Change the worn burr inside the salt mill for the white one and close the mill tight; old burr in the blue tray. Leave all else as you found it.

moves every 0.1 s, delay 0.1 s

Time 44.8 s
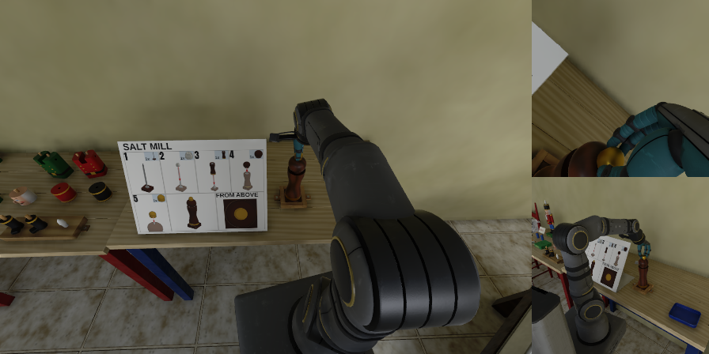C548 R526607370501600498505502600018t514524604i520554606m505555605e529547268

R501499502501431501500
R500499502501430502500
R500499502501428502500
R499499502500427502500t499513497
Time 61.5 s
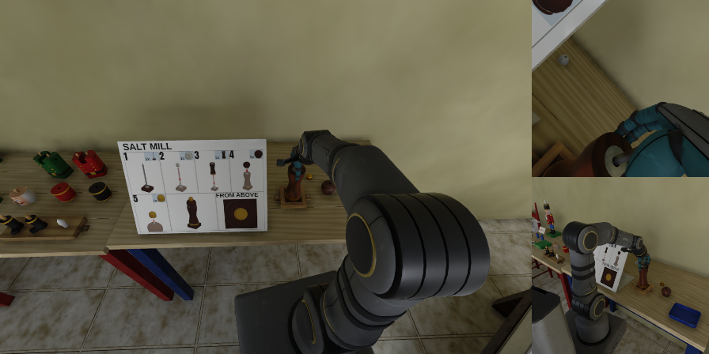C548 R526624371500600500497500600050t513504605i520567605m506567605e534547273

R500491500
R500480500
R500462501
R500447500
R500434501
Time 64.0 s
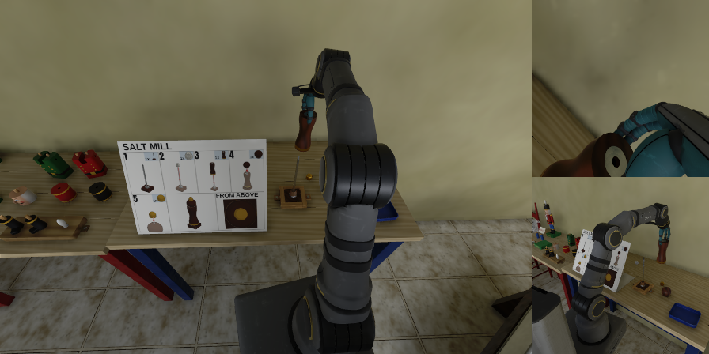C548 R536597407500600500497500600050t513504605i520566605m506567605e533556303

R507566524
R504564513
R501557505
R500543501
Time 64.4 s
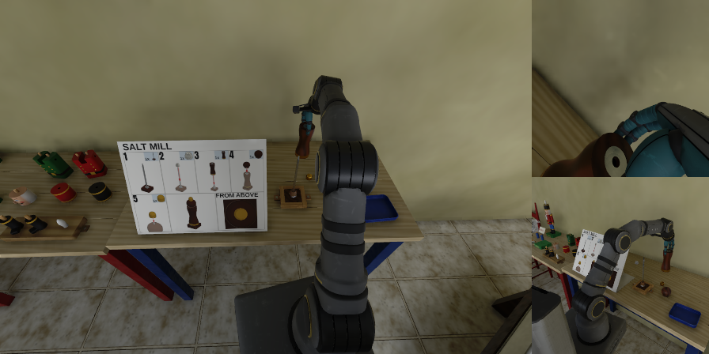C548 R538617416500600500497500600050t513504605i520566605m506567605e534563313

R500530500t500513500i500494500m500495499
Rt500504500i500498500m500498500
R501507500t500499500i500501500m500501500
Rt500499500m500501500
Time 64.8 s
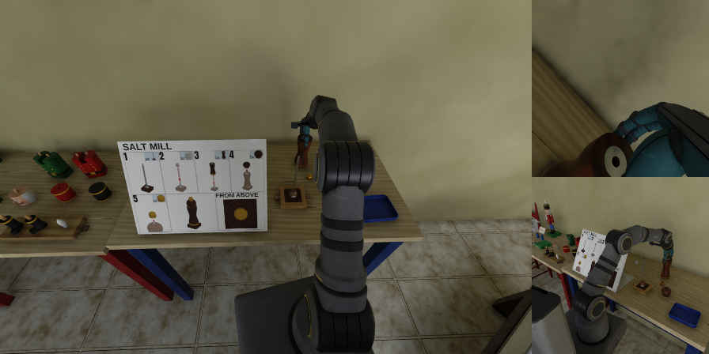C548 R538628417500600500497500600051t513504605i520567606m506567606e534565315

Rt500498500i500502500m500502500
Rt500498500i500502500m500502500
R500500500t500495500i500507500m500507500
Rt500495500i500510500m500510500
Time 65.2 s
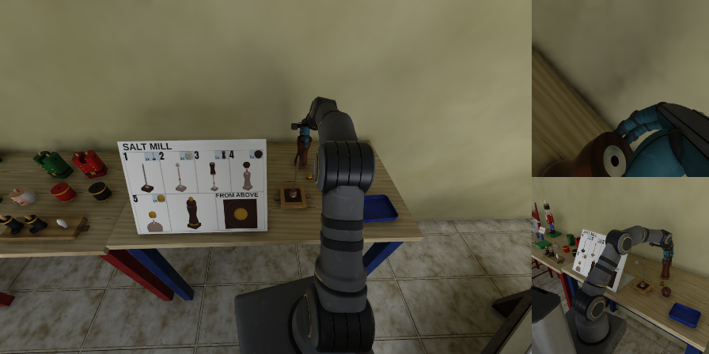C548 R539629417500600500497500600056t513501605i520569606m506569606e534565315

Rt500498500
Rt500502500
Rt500503500
hold
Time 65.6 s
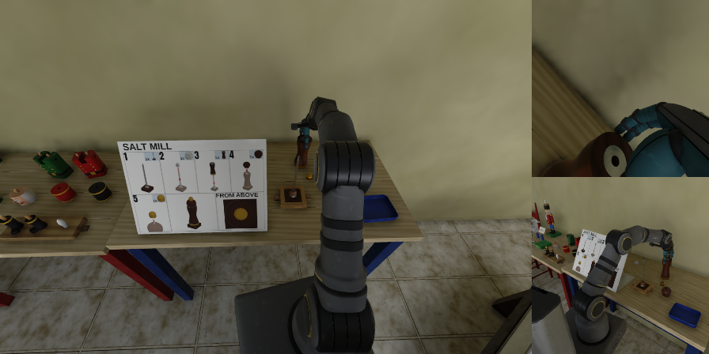C548 R538629417500600500497500600068t513499605i520578606m506579606e534565315

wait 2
R500491500
R501482500499500502500t500501500
R502469499499500504500
R503462497499500506500t500502500i500499500m500498500
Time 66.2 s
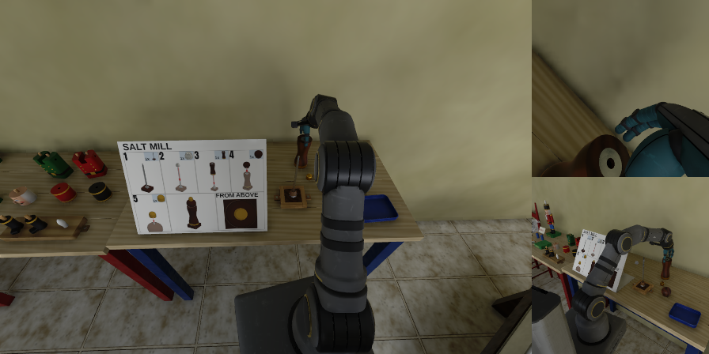C548 R538626417499600500497500600066t513500605i520579606m506579606e534565314

R507464492500499506500t500504501
R511474485500499507500t500502500
R518491475500499507500
R524505465499499508500t500504500i499498500m500498500
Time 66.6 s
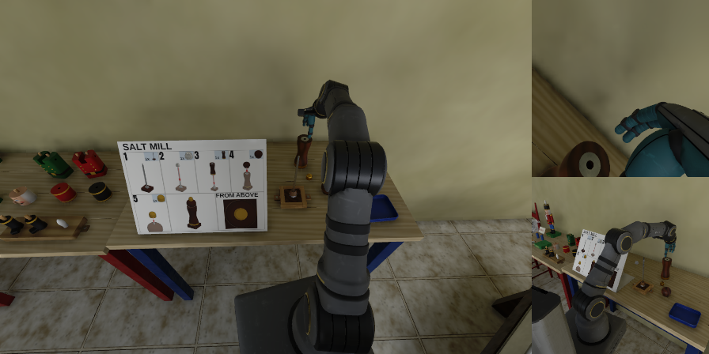C548 R540616414492600500497500600062t513503605i520578606m506577606e537562312

R530517456499499508500t500502500i500496500m500495500
R532524449499499509500t500504500i500494500
R527528445499499510500i500496500m500495500
R518530445499499510500t499503500i500496500m500495500
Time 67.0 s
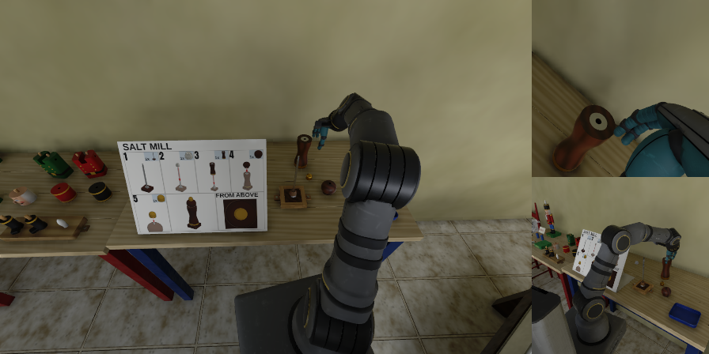C548 R550622399482598499496500600053t513506605i520572606m506572606e543555300

R501532448499499511500t499503500i500496500m500495500
R485533452499499511500t500503500i500496500m500496500
R468532458499499511500t500503500i500496500
R456531463499499510500t500499500i500500499
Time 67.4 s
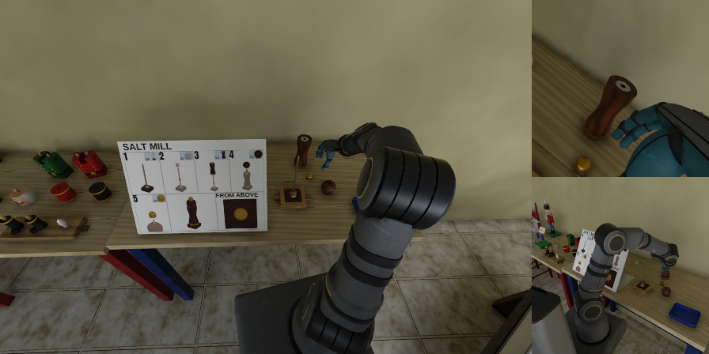C548 R548632383471596499495500600045t513510605i520568606m506567606e543552292

R448530468499499509500t500504499i500498499m500497499
R447529471499498508500t500501500i500499500m500499500
R455530477499499507500t500502500m500499500
R466532483499499506500t500506499i500496500m500496499
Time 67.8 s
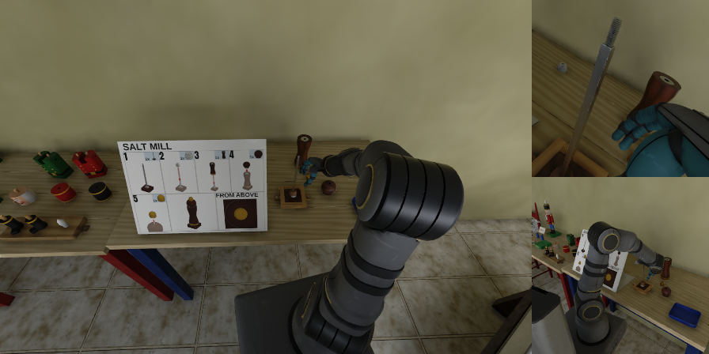C548 R533640375463593498493500600042t513511604i520567605m506566605e542550289

R480531490t500501500i500499500m500499500
R490528495t500505500i500498500m500497500
R497518498t500500501m500501500
R499510500
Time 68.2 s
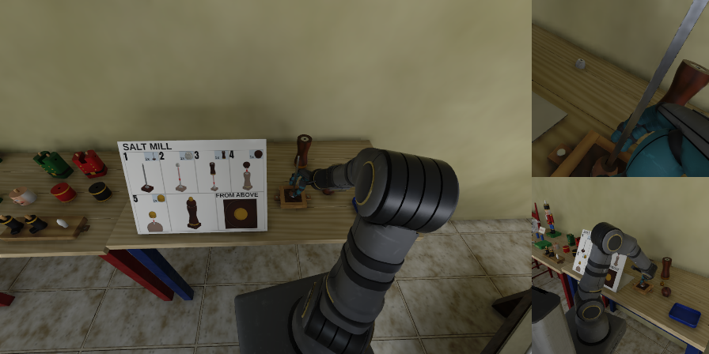C548 R526649371459591497493500600036t513515604i520564605m506563605e543551292

Rt500499500m500501500
Rt500504499i500498500m500497500
Rt500506499i500495500m500496500
Rt500505500m500495500
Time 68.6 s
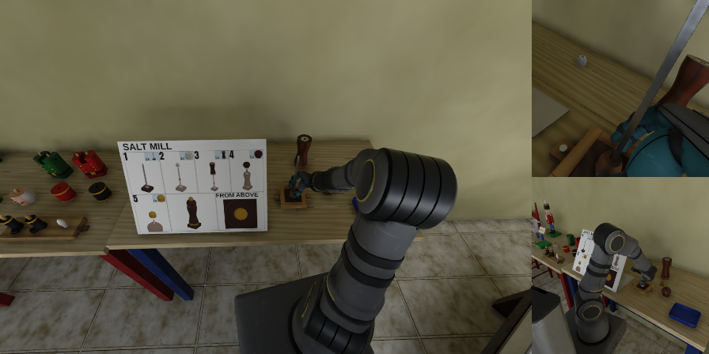C548 R526651371459591497493500600033t513517604i520563605m506562605e544552293

Rt500504500i500496500m500496500
Rt500503500i500496500m500496500
Rt500504500i500496500m500496500
Rt500499500i500496500m500496500
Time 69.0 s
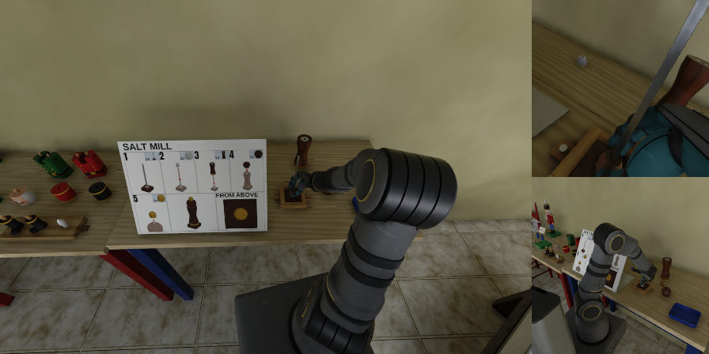C548 R526651371459591497493500600024t513521604i520557605m506557605e544552293

Ri500496500m500496500
Ri500495500m500501500
Ri500495500m500501500
Ri500495500
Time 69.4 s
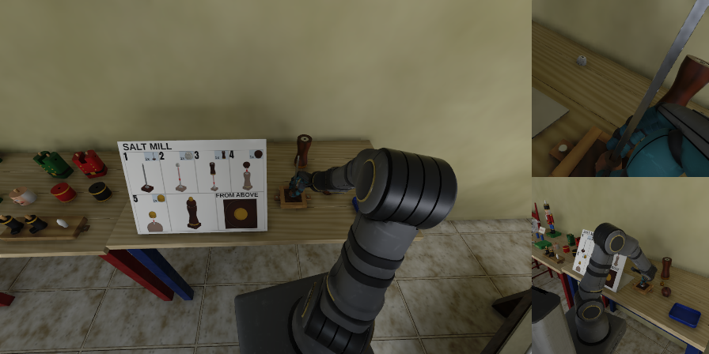C548 R526651371459591497493500600022t513519604i520552605m506555605e544552293

Rt500501500i500499500
Rt500506499i499498499m500498499
Rt500507499m500497499
Rt500506499
Ri500497499m500497500
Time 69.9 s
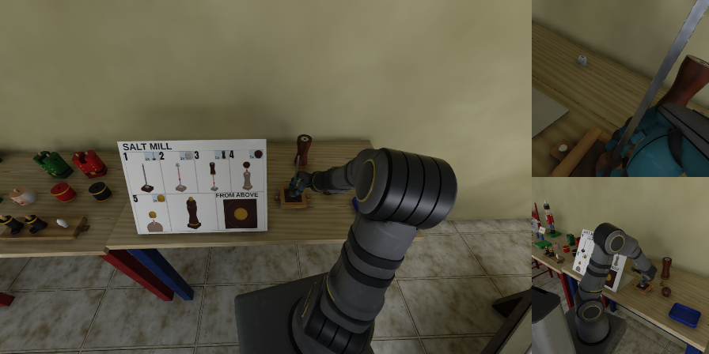C548 R526651371459591497493500600019t513521604i520551605m506555605e544552293

Rt501506499i500496499
Rt501508499i499495499m499497499
Rt501508498
Rt500509498i499495498m500495498
hold
R501496500
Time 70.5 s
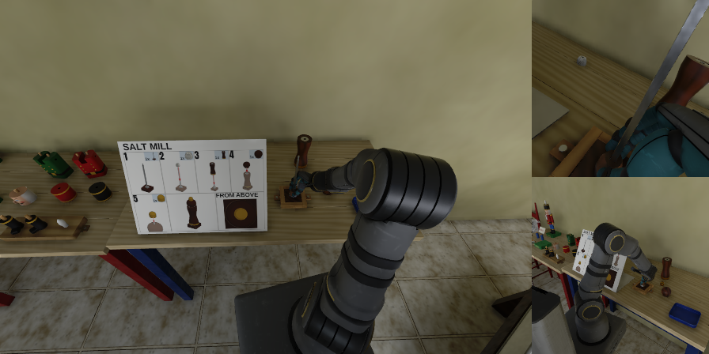C548 R526650371459591497493500600017t513522604i520550605m505554605e544552293

R501487500
R500472500
R500455501
R500440501
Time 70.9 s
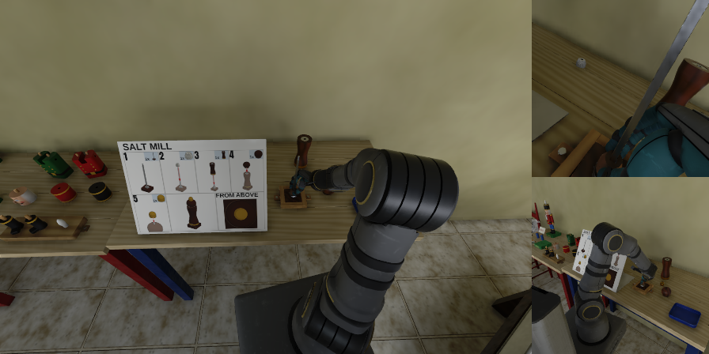C548 R526648371459591497493500600017t512522604i520549605m506553605e542551291

R500431500
R500426500
R500424500t501511498i499495499
R500424500t502512497i499494499m499494498
